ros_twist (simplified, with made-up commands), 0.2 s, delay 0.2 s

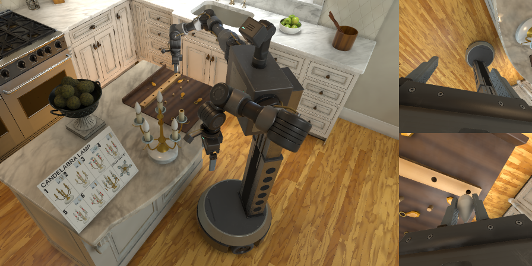R 314 -720 84, 1 1 -100, -17 -99 -1, 30. L 360 360 441, 0 0 -100, 0 -100 0, 110. Base. Camera 582 1066 1341, -17 -67 -73, -98 21 4

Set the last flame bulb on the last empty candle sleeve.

right_twist: {linear: {x: 0.160, y: 0.132, z: 0.053}, angular: {x: 0.15, y: -0.11, z: 0.28}}
right_gripper: {position: 0.025}
left_twist: {linear: {x: 0.000, y: 0.000, z: 0.000}, angular: {x: 0.00, y: 0.00, z: 0.00}}
left_gripper: {position: 0.110}
cmd_vel: {linear: {x: 0.000, y: 0.000}, angular: {z: 0.00}}
